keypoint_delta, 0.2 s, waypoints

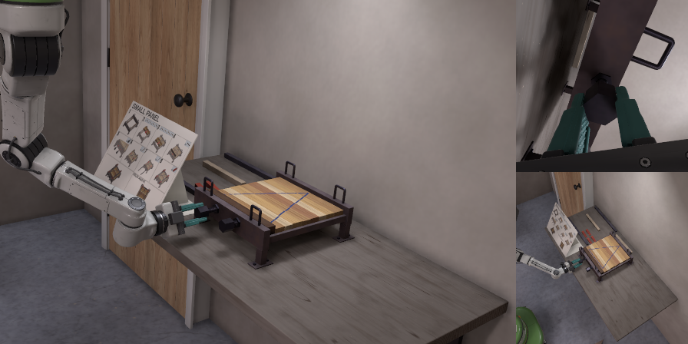R -104 757 1649, 78 0 62, -32 -86 40, 31. Base. Camera 842, 3 35 94, 100 -8 0

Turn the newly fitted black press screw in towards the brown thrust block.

R500500502484476521516524479 B500500500
